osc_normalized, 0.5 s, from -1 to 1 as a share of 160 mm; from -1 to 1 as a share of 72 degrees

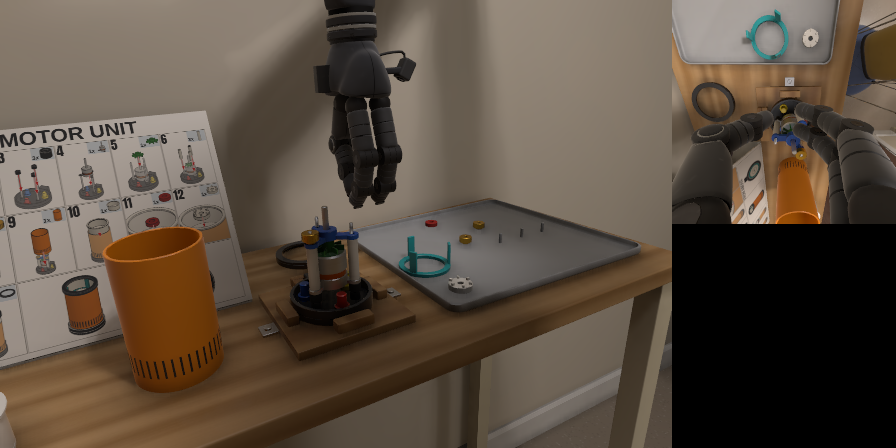R 543 -112 164, 0 0 -100, -91 42 0, 27, tips 0 -26 176, 15 24 178, -15 23 178. Base. Camera 163 308 307, 68 -66 -32, -71 -70 -7

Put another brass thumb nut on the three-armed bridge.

[-0.058, -0.665, -0.284, 0.000, 0.001, 0.026, 0.65, 0.000, 0.000, 0.000, 0.000, 0.000, 0.000, 0.000, 0.000, 0.000, 0.000, 0.000, 0.000]
